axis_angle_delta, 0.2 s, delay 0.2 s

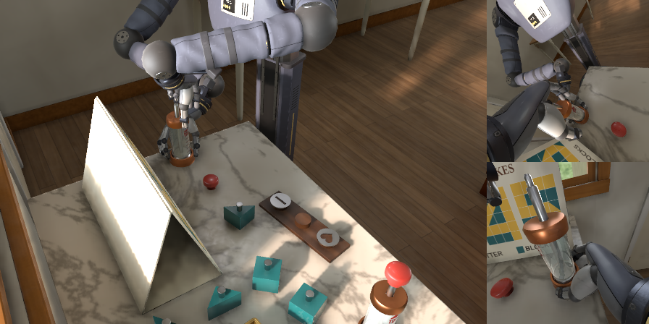R 478 94 18, 50 55 -67, 76 -64 5, 59, tips 15 10 124, 24 83 125, 7 83 125, -10 43 56, -22 42 51. L 495 160 188, 0 0 -100, 85 52 0, 73, tips 15 -3 125, 24 -91 125, 7 -91 125, -10 -40 66, -22 -39 59. Base. Camera 1091 816 787, -59 -48 -65, -63 77 0

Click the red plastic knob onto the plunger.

right position: 0.0 0.0 0.0; rotation: -0.39 -0.92 -0.07 0.2; gripper: 4.4; thumb: 0.2 3.1 -0.5; index: -0.1 -1.6 -0.2; middle: -0.1 -1.3 -0.2; ring: 0.0 0.0 0.0; little: 0.0 0.0 0.0
left position: 0.6 2.4 -1.8; rotation: -0.01 -0.01 1.00 30.3; gripper: 7.3; thumb: 0.0 0.0 0.0; index: 0.0 0.1 0.1; middle: 0.0 0.0 0.0; ring: 0.0 0.0 -0.1; little: 0.0 0.0 0.0
base: 0.0 0.0 0.0
